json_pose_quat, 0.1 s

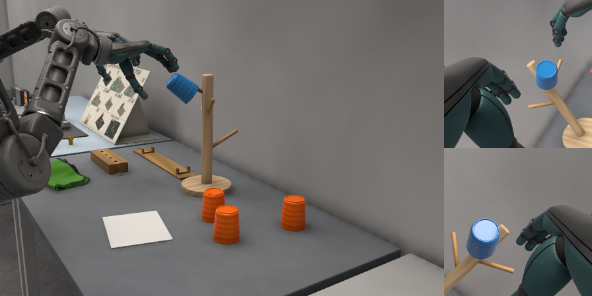R 511 -87 1113, 60 -18 -78, 80 9 60, 82, tips 15 -2 125, 21 95 125, 4 96 126, -12 95 122. L 502 116 1121, 37 -30 -88, -68 56 -48, 76, tips 15 -1 124, 21 -92 125, 4 -92 126, -12 -92 122. Base. Camera 7 -1094 1262, 55 79 -27, 82 -56 2
{"right": {"position": [0.511, -0.087, 1.113], "rotation": [0.295, 0.658, 0.675, 0.157], "gripper": 0.082, "thumb": [0.015, -0.002, 0.125], "index": [0.021, 0.095, 0.125], "middle": [0.004, 0.096, 0.126], "ring": [-0.012, 0.095, 0.122]}, "left": {"position": [0.502, 0.116, 1.121], "rotation": [0.107, -0.413, 0.877, -0.221], "gripper": 0.076, "thumb": [0.015, -0.001, 0.124], "index": [0.021, -0.092, 0.125], "middle": [0.004, -0.092, 0.126], "ring": [-0.012, -0.092, 0.122]}, "base": [0.000, 0.000, 0.000]}

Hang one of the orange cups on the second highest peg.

{"right": {"position": [0.508, -0.122, 1.090], "rotation": [0.237, 0.708, 0.643, 0.173], "index": [0.021, 0.096, 0.126], "ring": [-0.012, 0.095, 0.121]}, "left": {"index": [0.021, -0.093, 0.125], "middle": [0.004, -0.093, 0.126], "ring": [-0.013, -0.092, 0.122]}}
